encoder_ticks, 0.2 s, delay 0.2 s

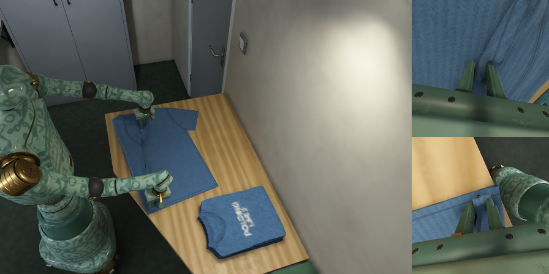R joints 36 -10 16 66 35 -143 128, 466 -245 25, -26 -3 -96, -96 -11 26, 22. L joints 53 24 -52 53 87 -107 -30, 528 276 26, -13 -1 -99, -98 -13 13, 22. Torso joints 411. Base. Camera 410 -952 1381, 25 59 -77, 94 -33 5
2460,1937,2227,2802,2450,421,3509,22,2656,2322,1462,2646,3042,832,1708,22,411,0,0,2048

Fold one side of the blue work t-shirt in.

2362,1965,2161,2967,2483,528,3458,36,2629,2356,1463,2729,2989,893,1718,37,411,0,0,2048
